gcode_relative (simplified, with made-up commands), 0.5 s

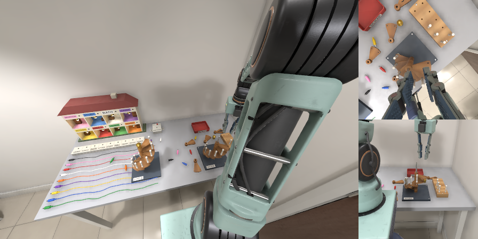R 381 -231 262, 0 0 -100, -46 -89 0, 24. Base. Camera 1 118 729, 73 -15 -67, -21 -98 0

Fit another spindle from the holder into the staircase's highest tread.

G91 G1 X-11.9 Y-76.7 Z-78.4 A0.1 B0.3 C-4.4 S24.2
